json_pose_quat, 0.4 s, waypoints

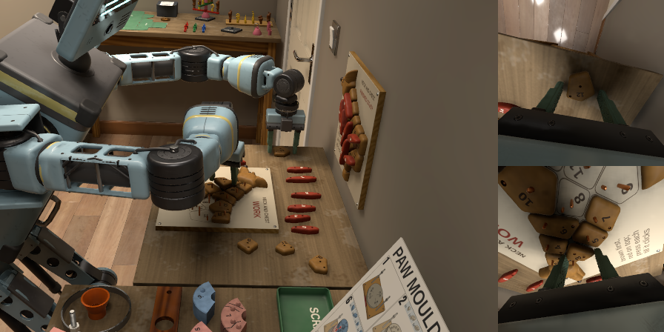R 475 15 45, 10 32 -94, -95 30 0, 50. L 653 248 18, 0 0 -100, 100 0 0, 64. Camera 465 -1131 695, 6 88 -47, 100 -4 6
{"right": {"position": [0.475, 0.015, 0.045], "rotation": [0.136, -0.581, 0.796, 0.100], "gripper": 0.050}, "left": {"position": [0.653, 0.248, 0.018], "rotation": [0.003, -0.706, -0.709, 0.000], "gripper": 0.064}}

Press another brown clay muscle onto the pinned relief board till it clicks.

{"right": {"gripper": 0.065}, "left": {"gripper": 0.040}}
